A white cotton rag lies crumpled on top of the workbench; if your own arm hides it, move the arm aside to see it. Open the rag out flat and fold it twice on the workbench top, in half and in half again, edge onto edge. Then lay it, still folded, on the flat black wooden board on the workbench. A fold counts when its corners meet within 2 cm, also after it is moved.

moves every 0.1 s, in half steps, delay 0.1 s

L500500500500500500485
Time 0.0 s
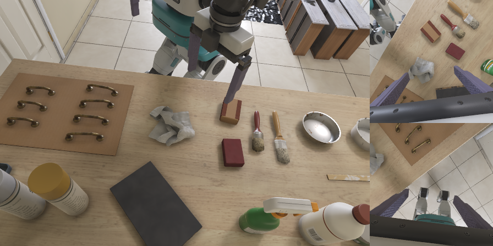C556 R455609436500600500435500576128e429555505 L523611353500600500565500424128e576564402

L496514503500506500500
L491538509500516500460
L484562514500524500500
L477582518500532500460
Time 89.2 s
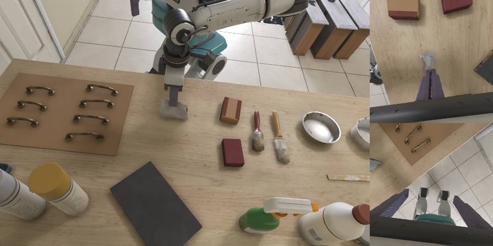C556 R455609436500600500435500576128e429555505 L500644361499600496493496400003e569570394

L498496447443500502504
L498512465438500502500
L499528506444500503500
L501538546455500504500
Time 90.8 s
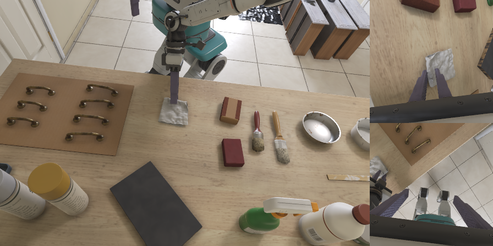C556 R455609436500600500435500576128e429555505 L501665380503587451489452413022e560565394

hold
hold
hold
L501486512504500500500
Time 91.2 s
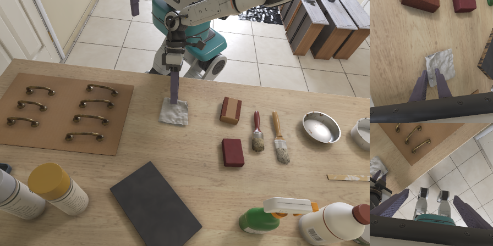C556 R455609436500600500435500576128e429555505 L501665380502587451489452413022e560565394

L501470521510500498504
L502456514521498499500
L502446501535496502511
L499446484547496504500
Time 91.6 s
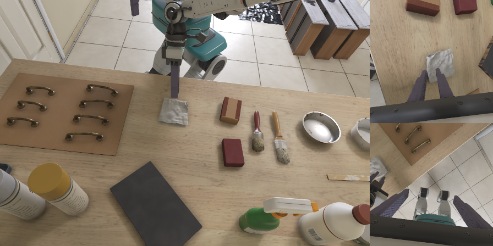C556 R455609436500600500435500576128e429555505 L502657383503593462490463408033e566564397

L499450472552498504503
L498460474543500504500
L498474481529500504500
L498486490515500501500
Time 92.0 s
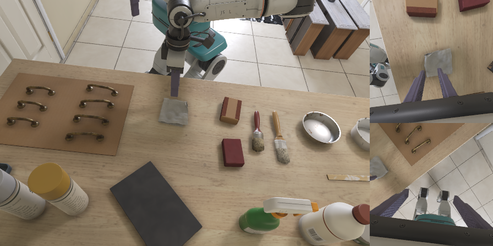C556 R455609436500600500435500576128e429555505 L501647378500600496492496400036e575572395

hold
hold
hold
L506506492497518501500
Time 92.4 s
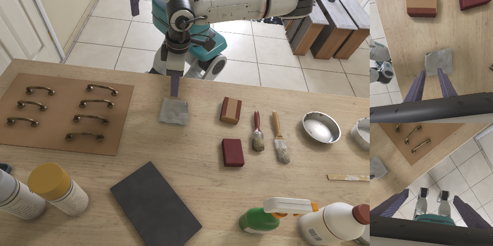C556 R455609436500600500435500576128e429555505 L501646378500600500492500400036e574573395

L511512483497540501496
L516518477499558502500
L519520472498570504494
L522522471495576504500
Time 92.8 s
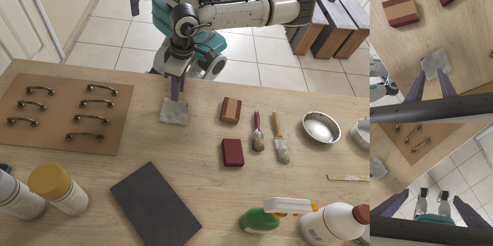C556 R455609436500600500435500576128e429555505 L504649374498600500459499409036e577577393

L522522471495578504500
L520522470496578503500
L521522468495578502496
L522522471496578503500
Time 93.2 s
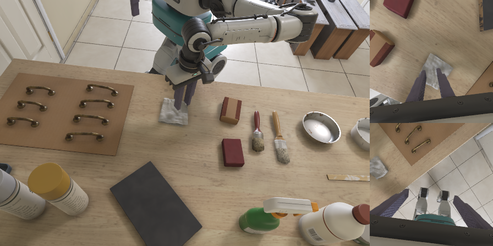C556 R455609436500600500435500576128e429555505 L508654367494600499415495447026e583588392

L519522472496576503500
L517526475496568503500
L515532481496556503500
L508540488497532501500
